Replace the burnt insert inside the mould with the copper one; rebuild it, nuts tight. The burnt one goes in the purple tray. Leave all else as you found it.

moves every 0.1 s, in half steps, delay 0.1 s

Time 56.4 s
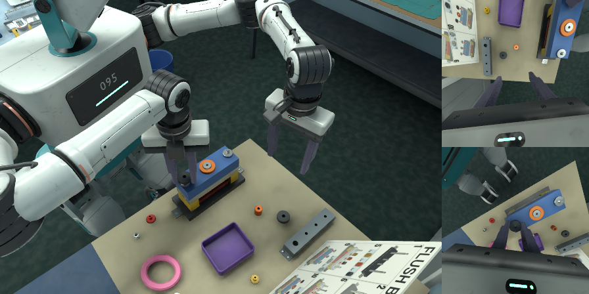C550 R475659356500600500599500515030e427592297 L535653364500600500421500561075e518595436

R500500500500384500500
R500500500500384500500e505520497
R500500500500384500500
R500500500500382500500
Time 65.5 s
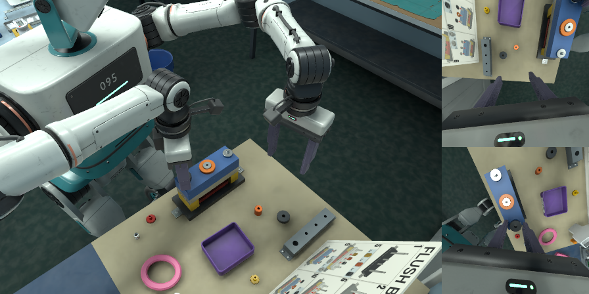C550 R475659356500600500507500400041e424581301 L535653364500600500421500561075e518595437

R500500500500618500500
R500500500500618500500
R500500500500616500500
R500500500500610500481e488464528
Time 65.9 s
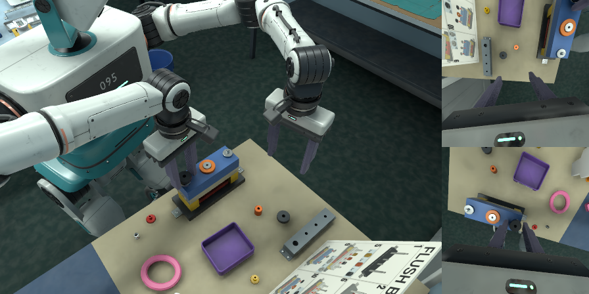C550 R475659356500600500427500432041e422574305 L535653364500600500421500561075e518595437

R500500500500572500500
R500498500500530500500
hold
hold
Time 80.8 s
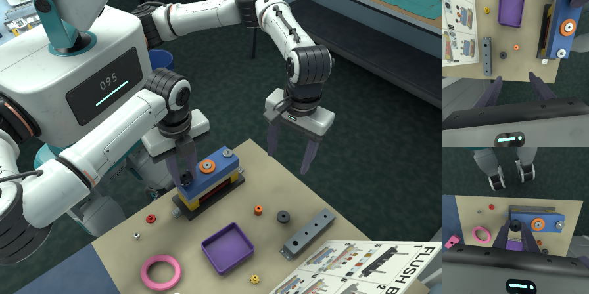C550 R475658356500600500577500564030e429596297 L535653364500600500421500561075e518594437

R498500501500384500500e504516499
R498500501500384500500
R498500501500384500500
R498498501500392500500
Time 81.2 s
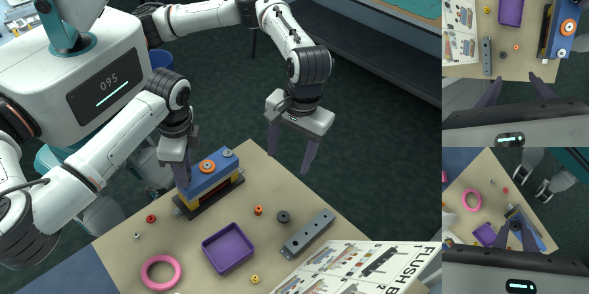C550 R475658356500600500499500600030e430600296 L535653364500600500421500561075e518595437

R498496499500432500500
R498494499
R498496499499496502500
hold
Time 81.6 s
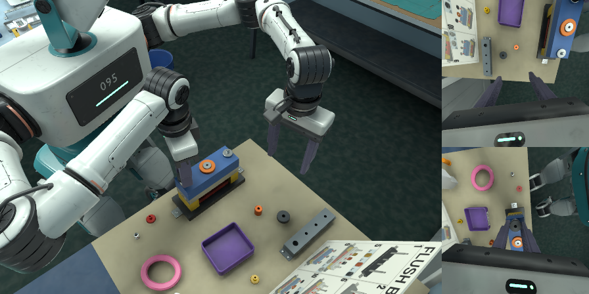C550 R475657356500600500459500591030e431603296 L535653364500600500421500561075e518595436

hold
R497482497500504500500
R494468492500512500500
R490472476500532500500
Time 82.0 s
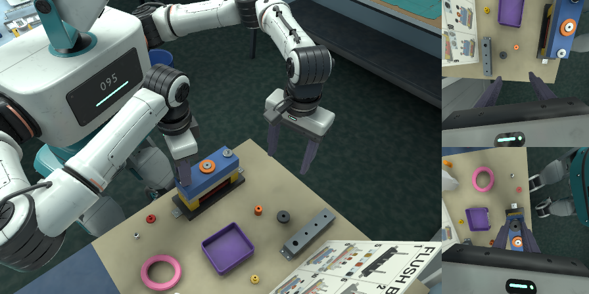C550 R474654355500600500462500593030e430601296 L535653364500600500421500561075e518595436

R484486457500554500500e462484474
R474496440500578500500e443486462
R467502429500594500500
R468516432500590500500
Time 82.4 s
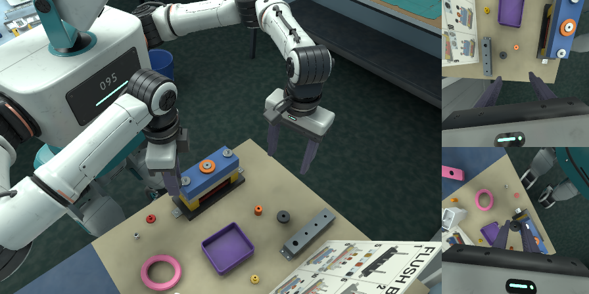C550 R470652345500600500507500600030e422599291 L535653364500600500421500561075e518595437

R476536442499574502500
R484566462499548502500
R491590481500526500500
R496602493e491542489
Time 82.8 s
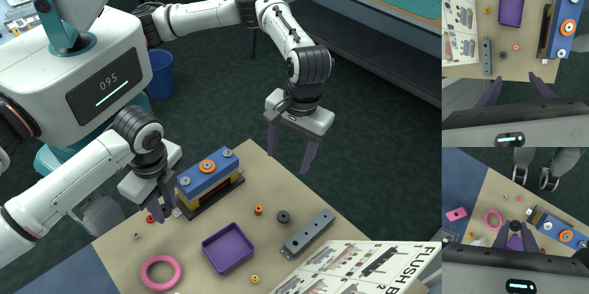C550 R465663334500600500552500585030e411603284 L535653364500600500421500561075e518595437

R501600498500502500500
R500582500
R499560502
R500540500
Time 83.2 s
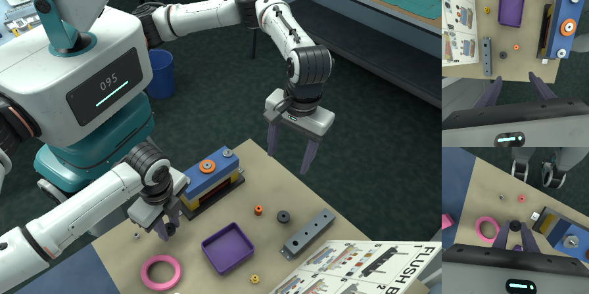C550 R465684334500600500554500584030e410614282 L535653364500600500421500561075e518595437

R500526500500500500516
R500514500
hold
hold
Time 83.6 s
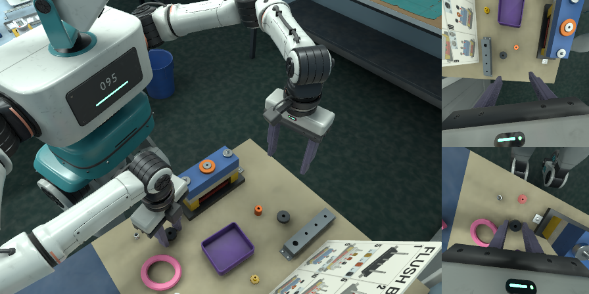C550 R465688334500600500555500584046e411616282 L535653364500600500421500561075e518595436

hold
hold
R500484500 L485498502500502500500
R500466500500502500500 L464498502500506500500
R500442500498504499500 L441496503500508500500
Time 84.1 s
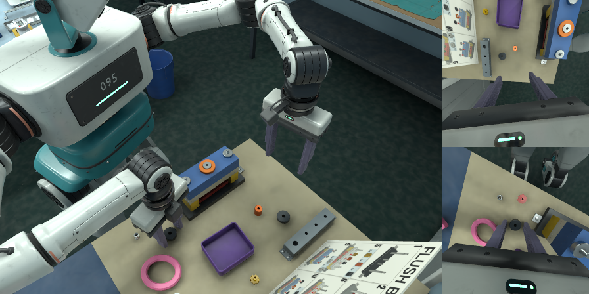C550 R465686334500600500555500584046e411615282 L533653364500600500422500562075e518595437

R499424498500512500488 L422496504500510500500e498486512
R493418494500534500500 L408496506500512500500e497484510
R487426488500558500500 L402498506501512502500e496486505
R484444485500576500500 L400500505501512502500
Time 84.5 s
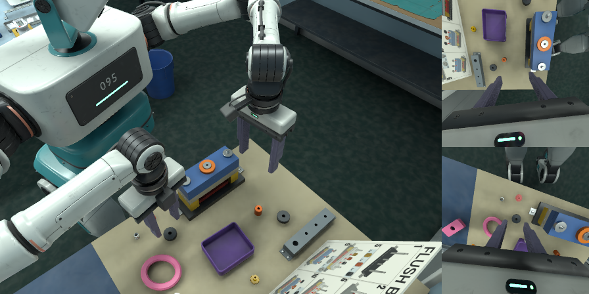C550 R464669333500600500569500572046e409608282 L515652365501600500427501569075e518592440

R482460482500586500500e472470496 L401502503499512502500
R483468480500592500500e471470498 L407504505499512502500
R483472480502594501500 L417506506502510501500
R483474480502594501500 L441520503502508501500
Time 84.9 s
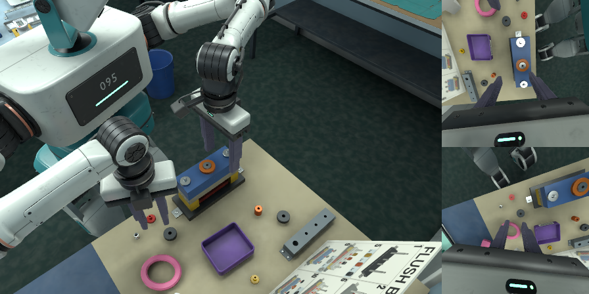C550 R460661329501600500599499514034e403601281 L495653366501600500433501575075e516590438

R483474480499592502500 L465538500
R482474482499588502500 L485554502499502502500
R484476485500582500500e473480500 L496562501e509524498
R487482488500564500500 L500552500e506518500
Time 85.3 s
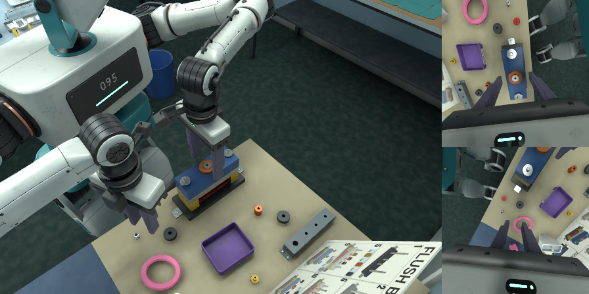C550 R456654324500600500582500443034e395597281 L488663366501600500436501577075e517593435

R492488491500542500500 L500536500499500502469
R497494495500520500500 L500518500
L500504500500500500500
hold
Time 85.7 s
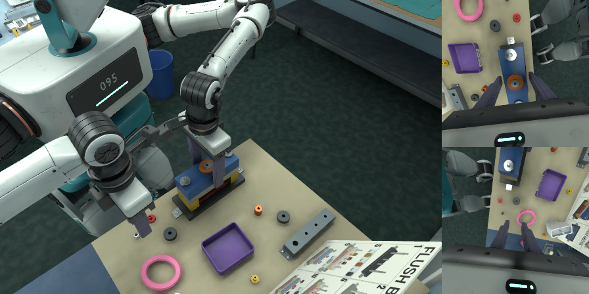C550 R455653323500600500569500428034e394596281 L488668366500600500436500577075e518596435

hold
L500500500
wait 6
L500486500
L500468500
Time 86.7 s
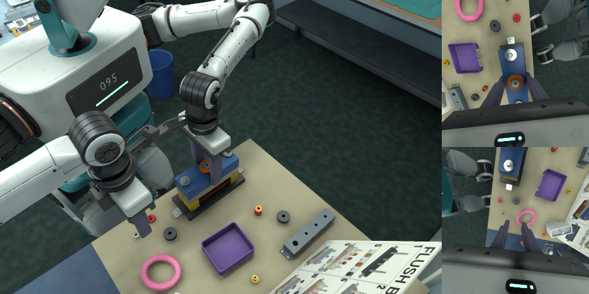C550 R455653323500600500569500428034e394596281 L488668366500600500436500577056e518595435

L501444498
L500424500
L502426501500498500500
L508442500500492500500e489470507
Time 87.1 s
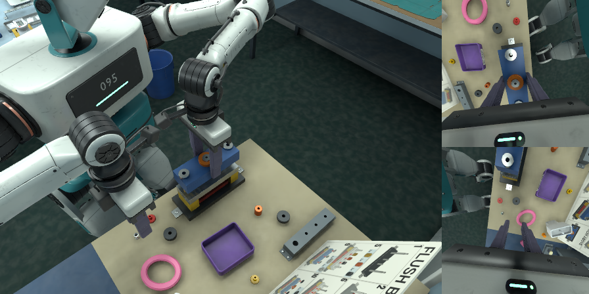C550 R455653323500600500569500428034e394596281 L488658366500600500436500577056e517592436

L522464503500480500500e495480511
L539480508500466500500e501490519
L559490512500450500500e505496526
L573494514500436500500e505498531
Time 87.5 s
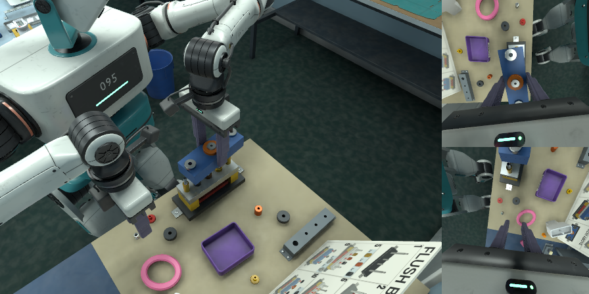C550 R455653323500600500569500428034e394596281 L492650367500600500425500566056e516588439

L587496516501424498500e505498533
L597496517501414498500e504498528
L599494517500414500500e504500528
L591496517498422499500e502500520
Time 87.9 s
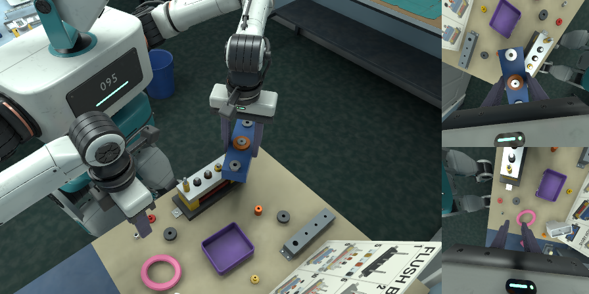C550 R455653323500600500569500428034e394596281 L511650371500600500401500515056e517588445

L573506514501436498500e503504511
L555518510501452498500e505508506
L536540507501468498500e507516504
L520562504501482498500e510526503
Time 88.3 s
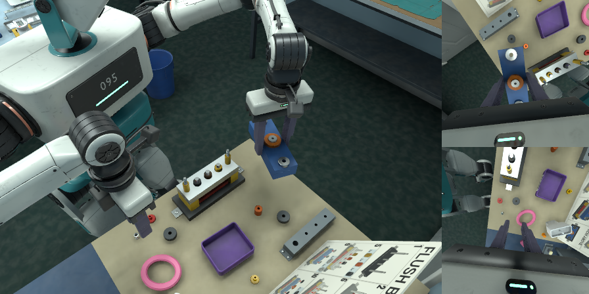C550 R455653323500600500569500428034e394595281 L529654374500600500407500463056e518590448

L508580502e512534502
L500590500500498500500e513540500
L498584499e509536497
L498568499e507530498
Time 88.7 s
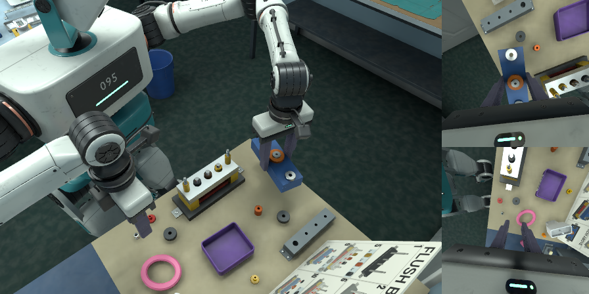C550 R455653323500600500569500428034e394595281 L531671374500600500409501458056e520597448

L498546499e505520497
L498532499e503514497
L500520500e501508496
L500518500500500500520e501506498
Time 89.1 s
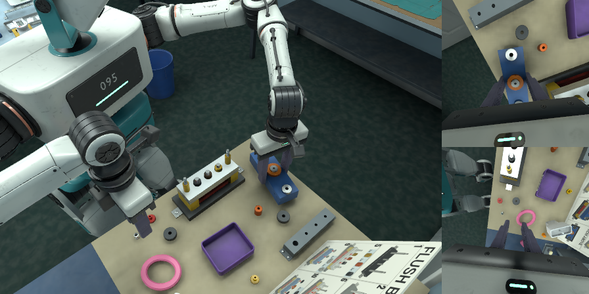C550 R455653323500600500569500428034e394595281 L531684374500600500409501458056e522602447

L500508500e500500500
hold
hold
L498500501
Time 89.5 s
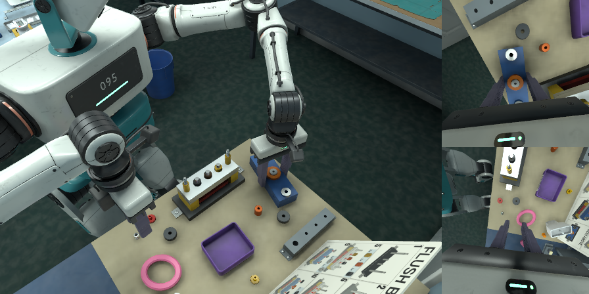C550 R455653323500600500569500428034e394595281 L531686374500600500409500458066e522603447

hold
hold
hold
L500484500
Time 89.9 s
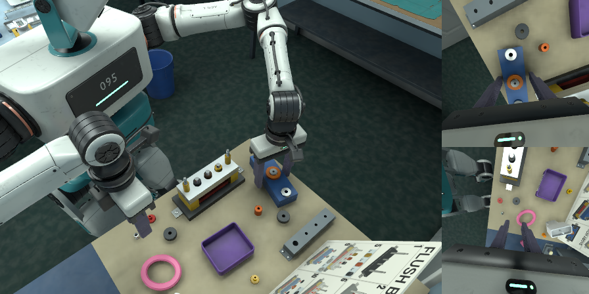C550 R455653323500600500569500428034e394596281 L530686374500600500409501458076e522603447

L500464500
L500440500
L499422502500502500500
L490410499500514500500
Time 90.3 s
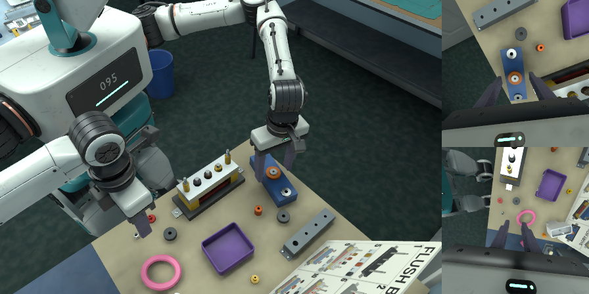C550 R455653323500600500569500428034e394596281 L530676374501600500409501458076e521600448

L478408497500528500460e487458500
L464418493502542501460e485458493
L453434490502554501460
L433454488502568501460
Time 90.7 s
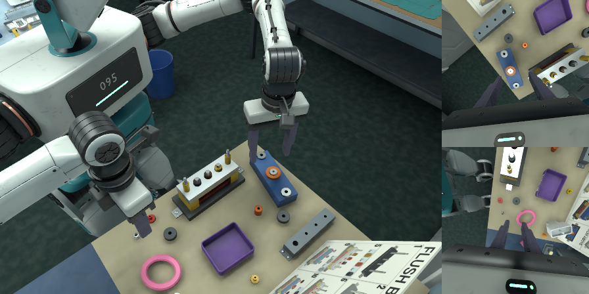C550 R455653323500600500569500428034e394596281 L523656373501600500401501487052e518590448

L415470485500578500472
L407486482500578500500e492490477
L403498483501574502500e492492470
L405502482501570502500e493496467
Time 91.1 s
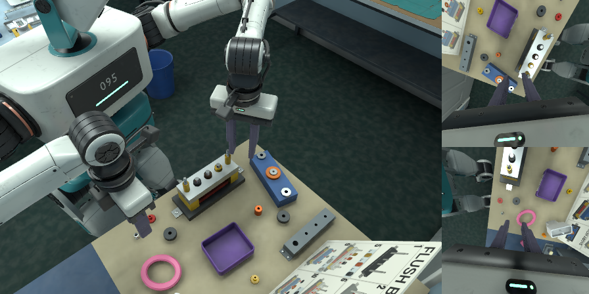C550 R455653323500600500569500428034e394596281 L506652370501600500407501538026e517588445

L415506485500564500500e493500467
L435518489500550500500
L456532493499534502500
L476550495499518502500
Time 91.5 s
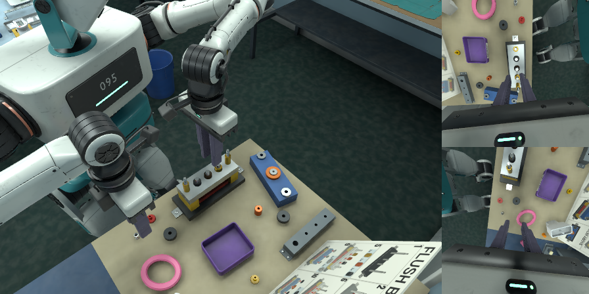C550 R455653323500600500569500428034e394596281 L490655367501600500432501573024e516588437

L490560497
L498552499
L500536500500500500483
L502518501
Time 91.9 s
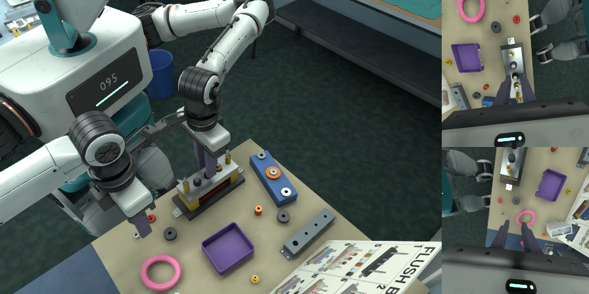C550 R455653323500600500569500428034e394596281 L487666366500600500436500577024e517594435

L500506500
hold
hold
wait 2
L500500500499500502490
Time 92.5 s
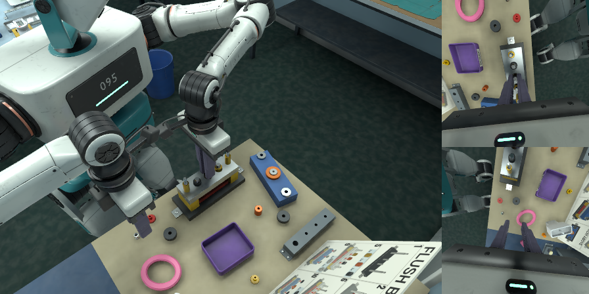C550 R455653323500600500569500428034e394596281 L488667366501600500436500577010e518595435

hold
L500500500500500500500
hold
L500498500
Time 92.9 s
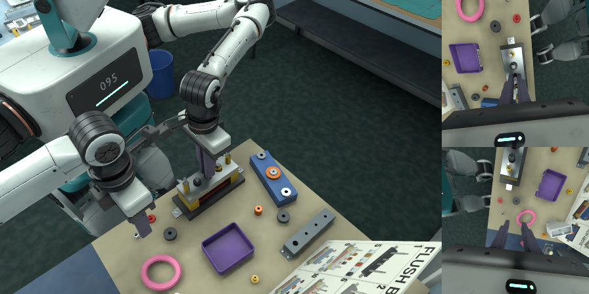C550 R455653323500600500569500428034e394596281 L488667366500600500436500577010e518595435

L500482500e495482503
L500462500
L500442500
L502430501
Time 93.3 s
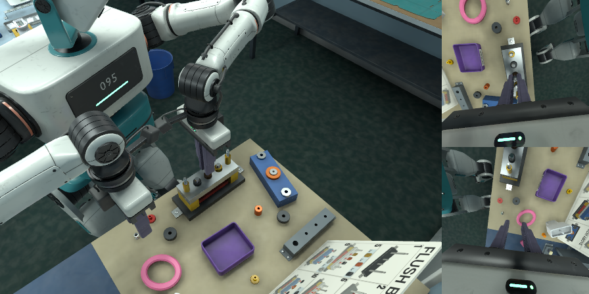C550 R455653323500600500569500428034e394596281 L487662366500600500436500577010e517592435

L501426502
L504428507
L513432521
R501500502 L522442538e498476541
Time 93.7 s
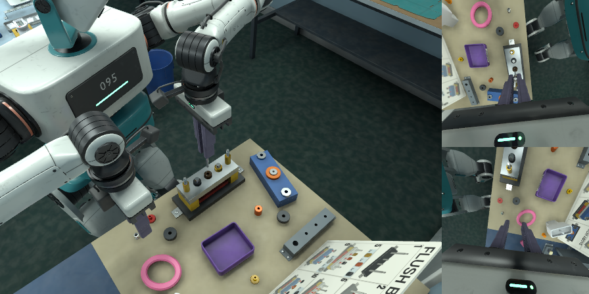C550 R455653323500600500569500428034e394596281 L488646368500600500436500577010e515587437

R510500516500502500500 L535462563e507488567
R522500530 L548482583e513506588
R539500551500502500500 L553494593e512518598
R551500568500504500500 L553498595e507524600
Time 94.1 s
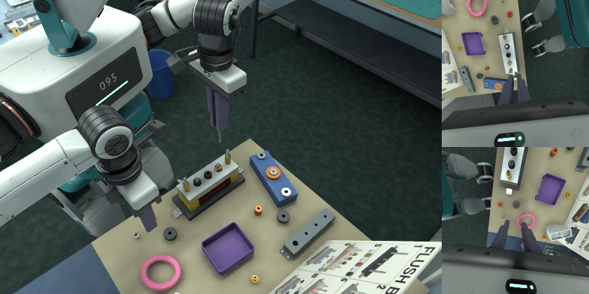C550 R458653328500600500569500427034e397594282 L497639382500600499436501577010e516585451

R558500578500504500500 L553500595e501526594
R563500584500504500500 L553500593e495528593
R563500584500504500500 L553500589e489528584
R563500584501504498500 L546500583e486528575
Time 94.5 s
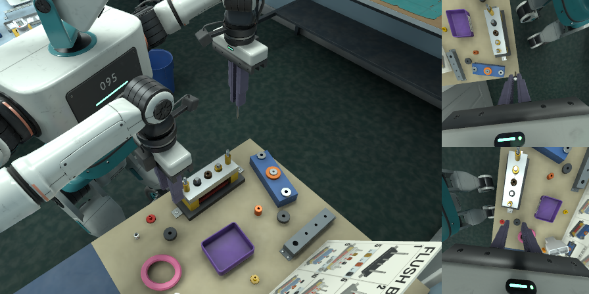C550 R471653345499600500566500425034e416590291 L508639403500600499436501577010e516590473

R561504581501504498500 L533500562e488522555
R558512576 L523500540e490512533
R547534560501502498500 L513500519
R532550541501502498500 L505500506
